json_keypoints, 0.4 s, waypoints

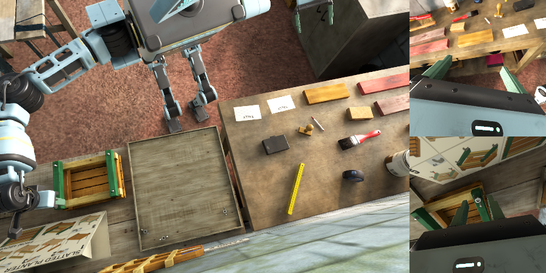R 477 -650 132, 0 1 -100, -32 -95 -1, 43. L 255 520 183, 81 -11 -58, -39 -84 -39, 110. Base. Camera 730 -250 964, -28 17 -94, 44 90 3
{"right": {"points": [477.1, -650.8, 252.5, 487.1, -619.9, 132.7, 466.6, -679.8, 132.2]}, "left": {"points": [157.3, 533.3, 252.0, 229.4, 465.8, 157.8, 279.7, 574.6, 208.0]}, "base": [0.0, 0.0, 0.000]}

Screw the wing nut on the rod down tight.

{"right": {"points": [477.6, -650.0, 252.2, 461.4, -622.3, 132.3, 494.4, -676.4, 132.1]}, "left": {"points": [157.4, 533.2, 252.1, 229.4, 465.7, 157.8, 279.8, 574.5, 208.1]}, "base": [-0.2, -0.1, 0.000]}
